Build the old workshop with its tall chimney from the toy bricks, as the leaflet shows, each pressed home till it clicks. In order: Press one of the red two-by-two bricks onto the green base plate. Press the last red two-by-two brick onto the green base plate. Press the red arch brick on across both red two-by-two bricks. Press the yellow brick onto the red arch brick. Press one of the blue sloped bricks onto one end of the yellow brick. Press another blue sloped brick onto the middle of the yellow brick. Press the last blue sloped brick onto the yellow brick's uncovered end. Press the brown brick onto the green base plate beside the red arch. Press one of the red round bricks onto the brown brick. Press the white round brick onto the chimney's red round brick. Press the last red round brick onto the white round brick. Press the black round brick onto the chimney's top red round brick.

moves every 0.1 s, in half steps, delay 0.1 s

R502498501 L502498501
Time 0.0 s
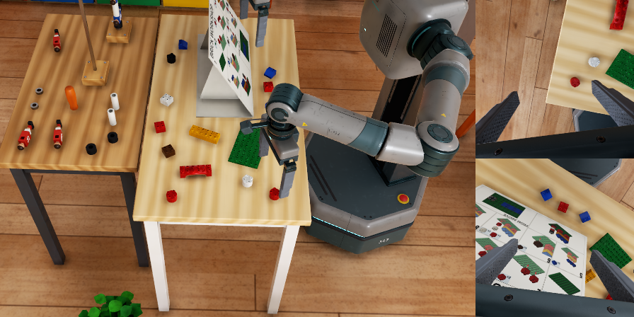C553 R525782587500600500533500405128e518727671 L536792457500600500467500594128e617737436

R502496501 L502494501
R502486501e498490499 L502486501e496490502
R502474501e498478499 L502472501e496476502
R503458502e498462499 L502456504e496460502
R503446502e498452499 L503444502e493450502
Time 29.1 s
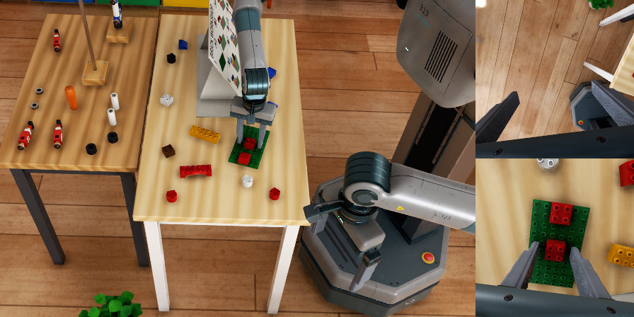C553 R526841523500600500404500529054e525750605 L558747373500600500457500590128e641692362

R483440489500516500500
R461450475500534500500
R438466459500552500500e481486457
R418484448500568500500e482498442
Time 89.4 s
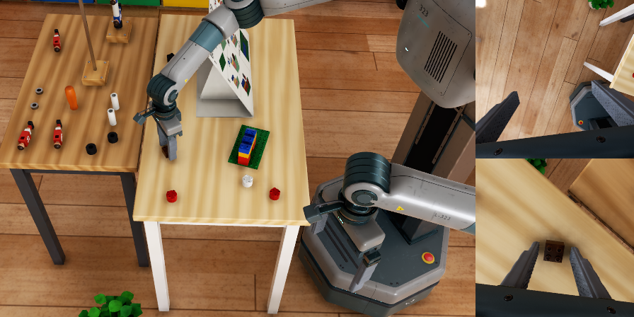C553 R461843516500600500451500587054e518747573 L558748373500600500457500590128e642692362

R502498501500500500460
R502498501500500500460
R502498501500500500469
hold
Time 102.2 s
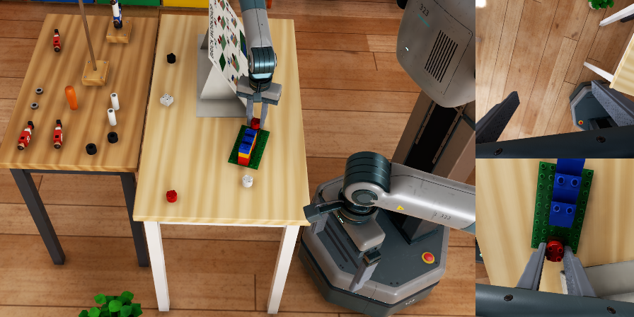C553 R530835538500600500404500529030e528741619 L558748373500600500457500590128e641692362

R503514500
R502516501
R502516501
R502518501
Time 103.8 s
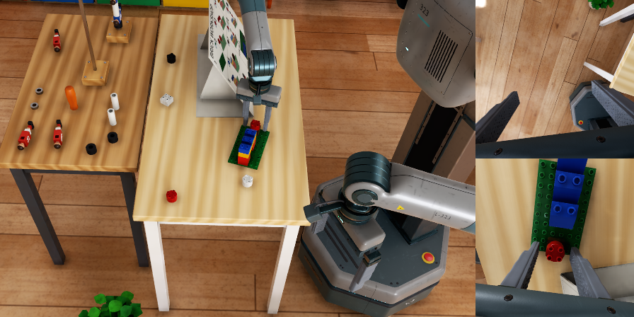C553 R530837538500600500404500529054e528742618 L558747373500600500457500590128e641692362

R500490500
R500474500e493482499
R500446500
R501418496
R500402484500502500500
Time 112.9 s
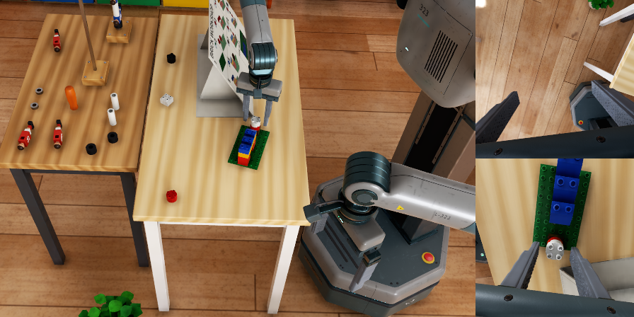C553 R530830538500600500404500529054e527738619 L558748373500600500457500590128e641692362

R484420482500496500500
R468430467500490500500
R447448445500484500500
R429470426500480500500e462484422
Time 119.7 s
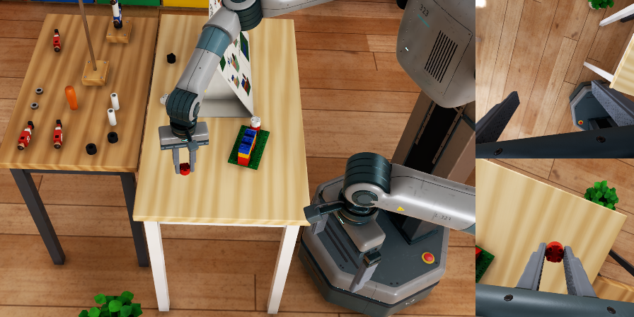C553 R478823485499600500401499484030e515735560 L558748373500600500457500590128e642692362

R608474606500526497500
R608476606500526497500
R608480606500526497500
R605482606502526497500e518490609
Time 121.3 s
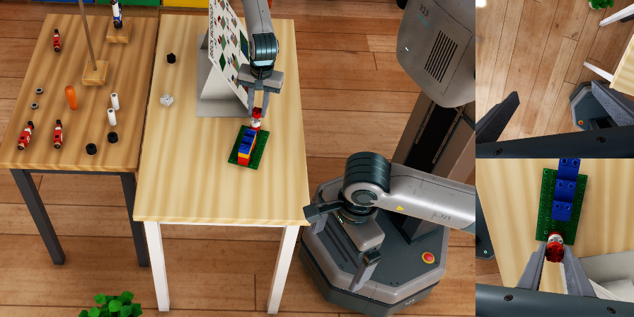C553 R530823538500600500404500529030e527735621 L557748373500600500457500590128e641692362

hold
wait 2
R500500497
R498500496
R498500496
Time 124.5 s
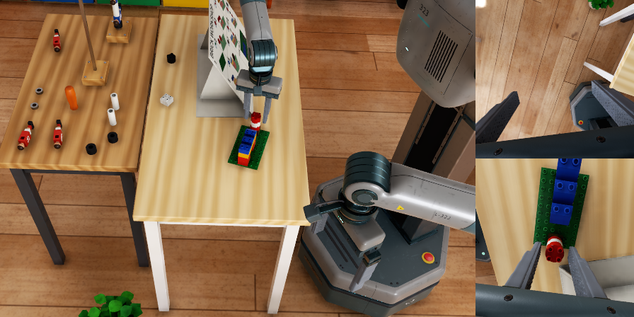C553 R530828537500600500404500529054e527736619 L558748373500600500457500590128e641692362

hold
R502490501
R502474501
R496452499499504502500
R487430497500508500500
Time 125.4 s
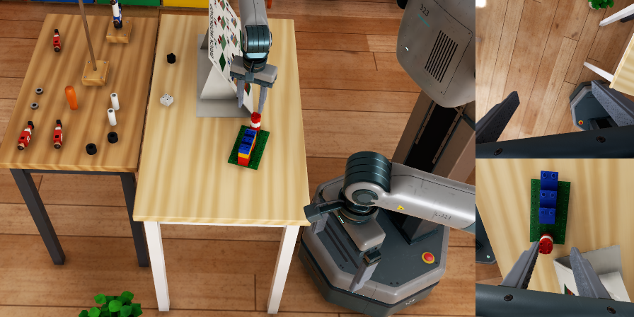C553 R523813536500600500408500538054e526730620 L558748373500600500457500590128e641692362

R375458516500530500500
R368468525500526500500
R369476534500524500500
R370482542500522503500
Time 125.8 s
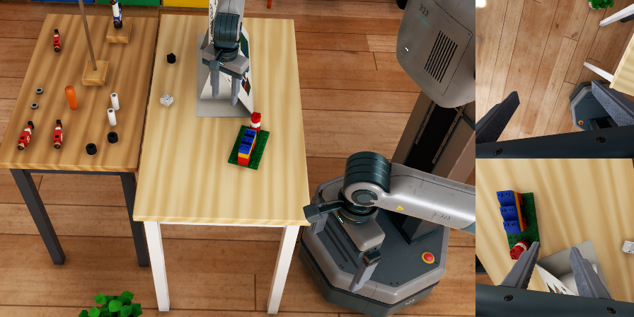C553 R505807538501600500414501552054e525725620 L558748373500600500457500590128e641692362

R379490557500522503500
R388498574500520503500
R401508593500520503500
R417518608500518503500
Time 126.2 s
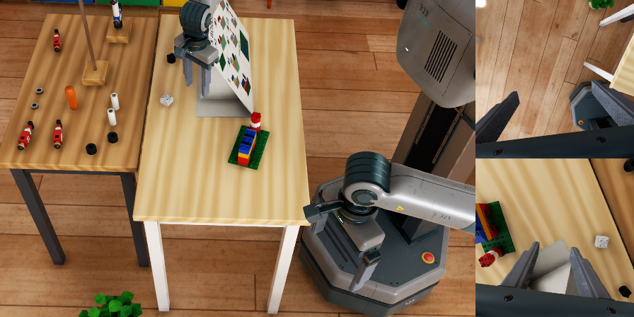C553 R481805548501600500422501563054e525724620 L558748373500600500457500590128e641692362

R433524618500516503500e518502532
R446528623502514501500e523498539
R457532629502512501500
R467536629500510500500
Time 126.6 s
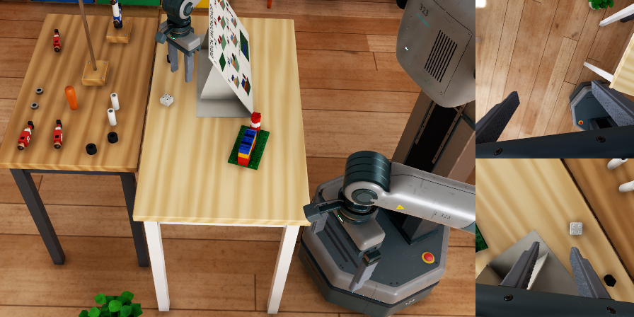C553 R470809567500600500429500570054e528724626 L558747373500600500457500590128e642692362

R473538631499510502500
R477540632499510502500
R478542631500508503500
R480542629502508501500
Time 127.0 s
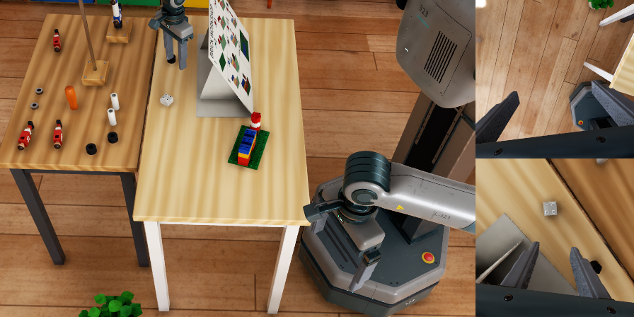C553 R465816589500600499433501574054e533725634 L557747373500600500457500590128e641692362

R478546628502508501500
R480552625502510501500
R481560618502508501500
R484568604502508501500
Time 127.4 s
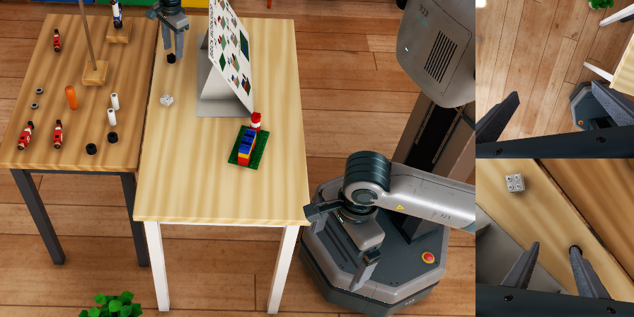C553 R461824610500600500436501577054e536728637 L557747373500600500457500590128e641692362

R488566580
R492556552
R496538530502502501500
hold
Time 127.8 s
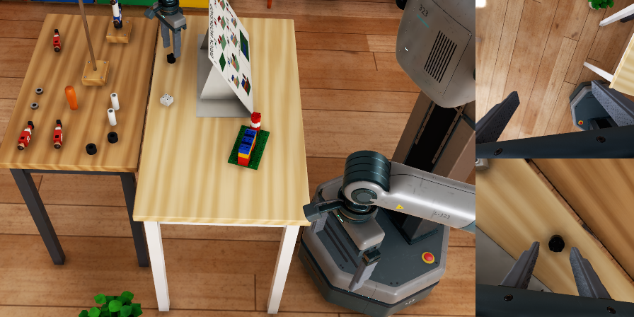C553 R458835623500600500439501579054e536733636 L557747373500600500457500590128e641692362

hold
R503500500
hold
hold
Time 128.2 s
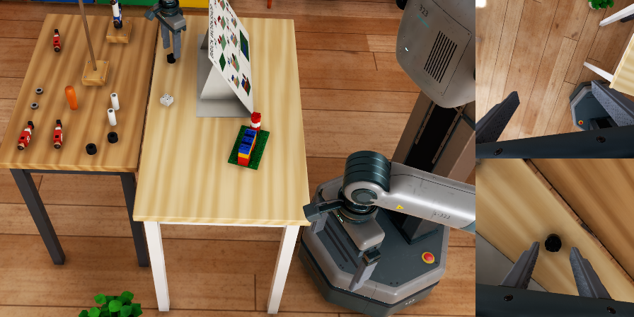C553 R458837624500600500439500579054e536735635 L557747373500600500457500590128e641692362

hold
hold
R502494497
hold
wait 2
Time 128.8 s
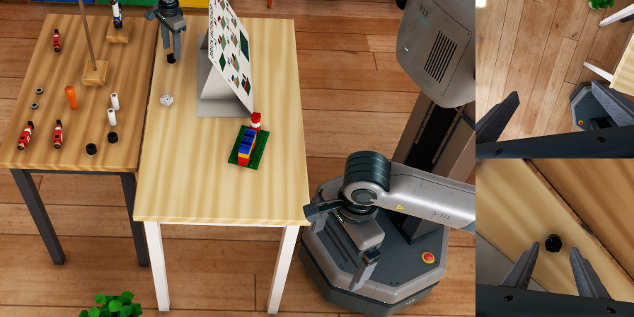C553 R458837624500600500439500579054e536735635 L557747373500600500457500590128e641692362

hold
R499512494
R497526490
R497536490
R498534496
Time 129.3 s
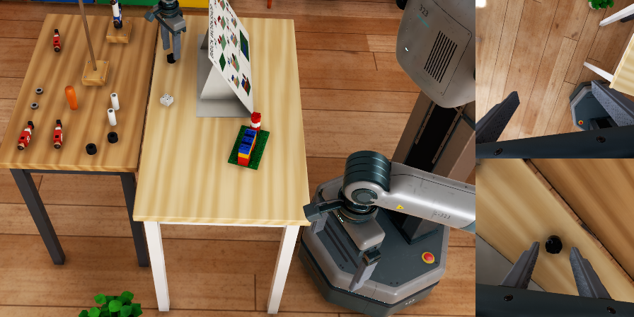C553 R458839623500600500439500579054e535736633 L558747373500600500457500590128e641692362

R501524498
hold
hold
R503496500499500502460
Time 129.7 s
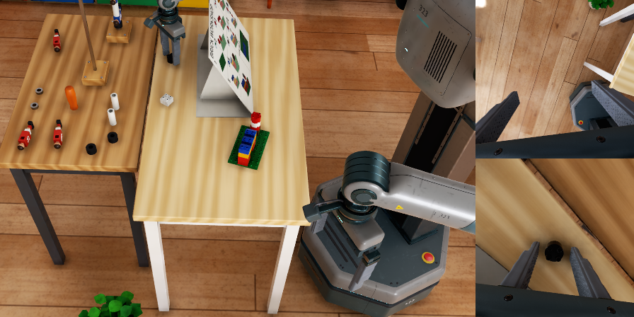C553 R458844622500600500439500579054e534739631 L557748373500600500457500590128e641692362

R503496500500500500460
R503496500500500500460
R503498500500500500490
R503498500500500500490
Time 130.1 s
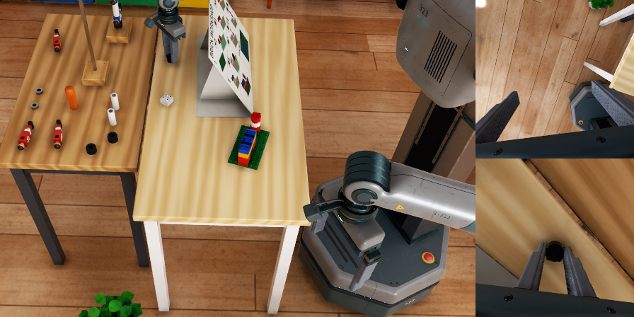C553 R458843622500600500439500579030e534739631 L558747373500600500457500590128e641692362

R503496500500500500490
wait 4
R502480497
R503460492
R506434477e502458517
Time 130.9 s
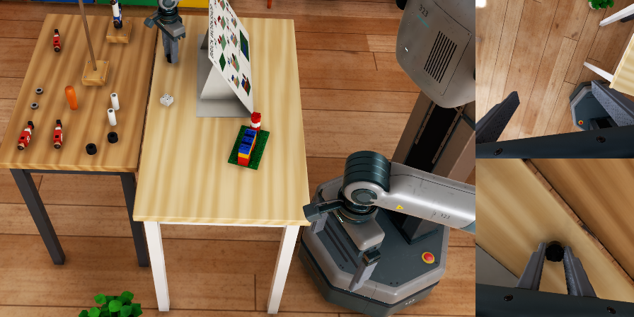C553 R458842622500600500439500579030e534739631 L557748373500600500457500590128e641692362

R512418456
R517414424500498500500
R524422399
R527430379
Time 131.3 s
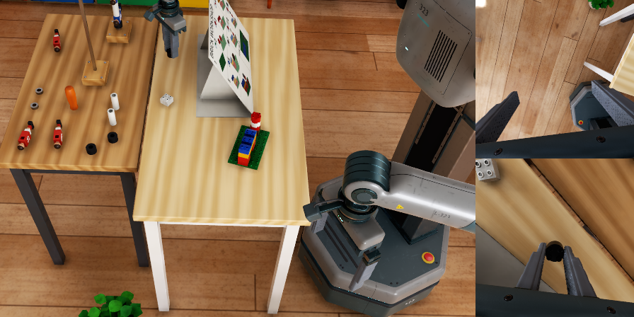C553 R459830614500600500439500579030e536731635 L558747374500600500457500590128e641692362

R528436371
R529440367
R530444366498498499500
R533446368
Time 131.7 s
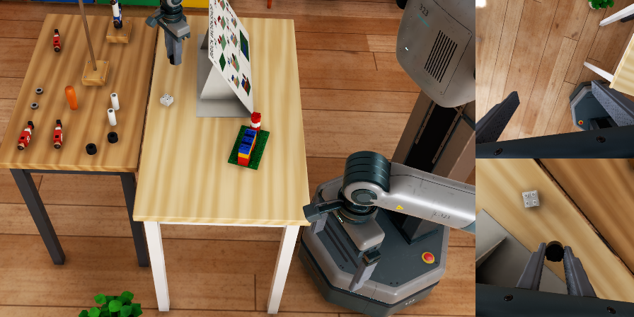C553 R463820593500600500438500579030e534727635 L557748373500600500457500590128e641692362

R537446366498496499500
R542448370500494500500
R549450370500492500500e469484455
R559454373500492500500
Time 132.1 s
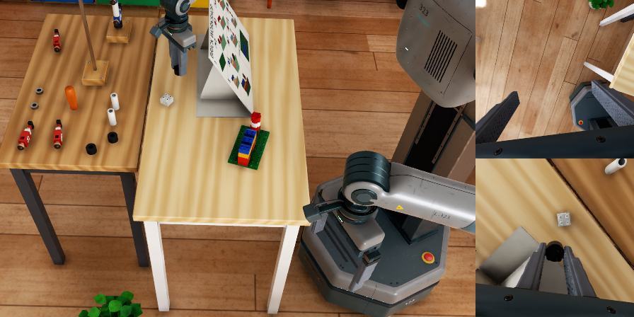C553 R469811571500600500436500577030e530725630 L557748373500600500457500590128e641692362

R568454378498488499500
R582460386498484499500
R595468396498480499500
R608480409500476500500
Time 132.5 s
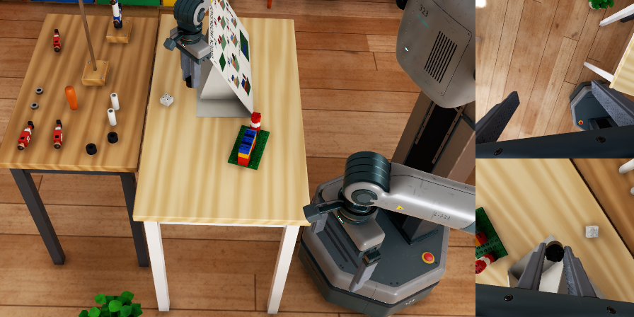C553 R479805553500600500432500573030e526723623 L557748373500600500457500590128e641692362

R619494423500470500500
R630514442498464499500
R635532464500462497500
R636544483500458497500e504522501
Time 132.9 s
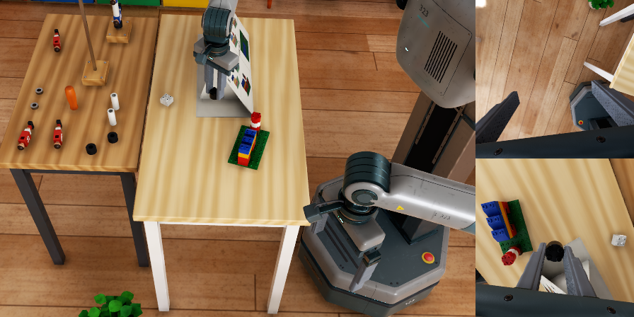C553 R500804539499600500420499559030e524723620 L558748373500600500457500590128e641692362

R635552494500458497500e506524505
R627548501498460499500
R616544502498464499500
R584540503500474500500
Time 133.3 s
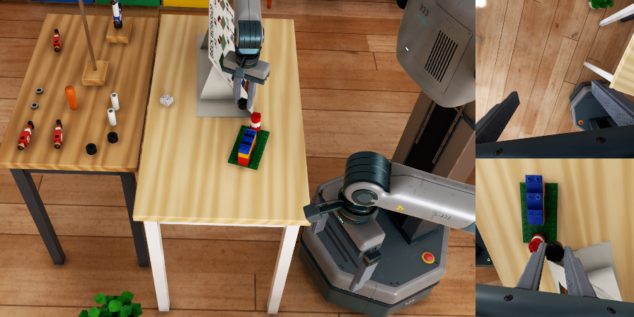C553 R521813538499600500408499539030e526727621 L558748373500600500457500590128e641692362

R553538501501484498500
R524528501
hold
hold
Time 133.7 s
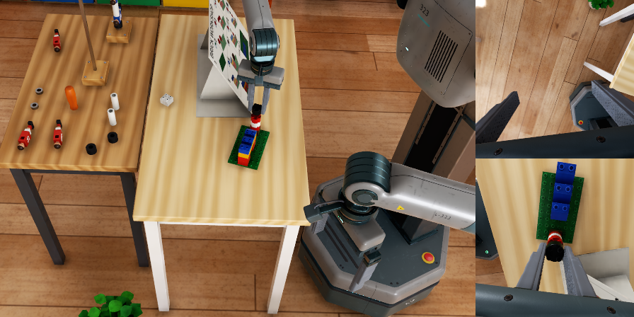C553 R530818538500600500405500530030e526732620 L558748373500600500457500590128e641692362

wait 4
R500500503
hold
hold
hold
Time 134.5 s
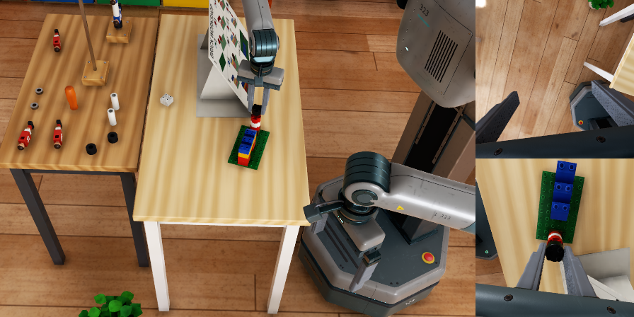C553 R530819538500600500405500530030e526732620 L558748373500600500457500590128e641692362

R502502501
R501506498
R501510498
R501512498
R502514501
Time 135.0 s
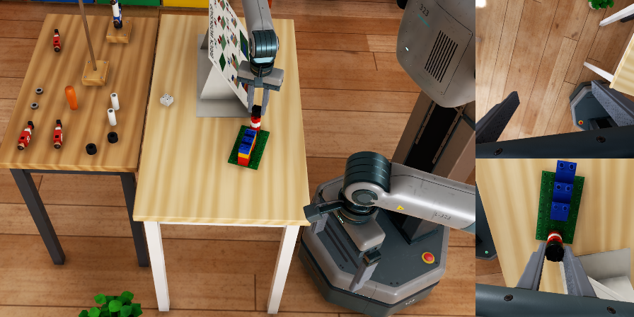C553 R530820538500600500405500530030e526733620 L558748373500600500457500590128e641692362

R502514501
R502514501
R502516501
R502518501
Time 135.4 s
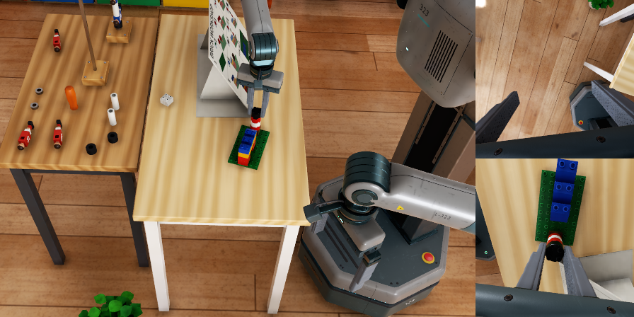C553 R530822538500600500405500530030e526734620 L558748373500600500457500590128e641692362

R502518501
hold
hold
R502506501
R502500501
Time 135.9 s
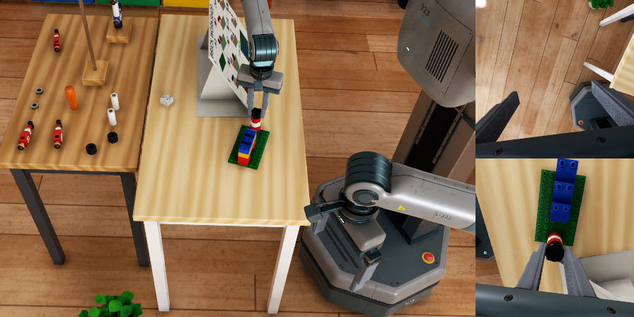C553 R530823538500600501405500530030e526734620 L558748373500600500457500590128e641692362

hold
R502498501
hold
hold
hold
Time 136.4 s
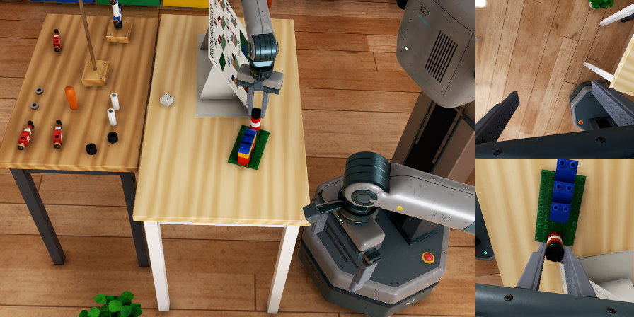C553 R530823538500600501405500530030e527734620 L558748373500600500457500590128e641692362

R502498501499500502524
hold
hold
hold
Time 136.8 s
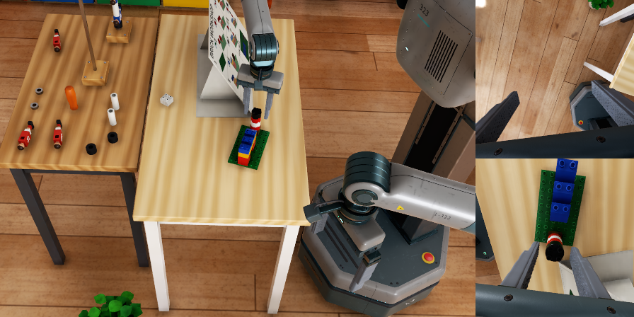C553 R530823538500600500405500530054e527734620 L558748373500600500457500590128e641692362

R503492500
R503478500
R501458498e494478498
R503434500e493464502
R512424491
